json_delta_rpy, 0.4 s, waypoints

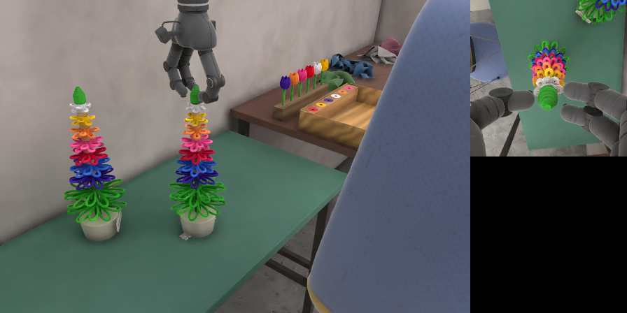R 573 89 352, -1 -1 -100, 100 2 -1, 31, tips 0 -28 159, 15 26 160, -15 26 160. Camera -119 553 674, 67 -56 -49, -63 -78 3

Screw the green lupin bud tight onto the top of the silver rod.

{"arm": {"position": {"x": 0.2, "y": 0.3, "z": 0.2}, "rotation": {"roll": 0.2, "pitch": 0.1, "yaw": 2.2}, "grip": 0.16, "thumb": {"thumb_x": 0.0, "thumb_y": 4.0, "thumb_z": 0.0}, "index": {"index_x": 0.0, "index_y": -4.0, "index_z": 0.0}, "middle": {"middle_x": 0.0, "middle_y": -4.0, "middle_z": 0.0}}}
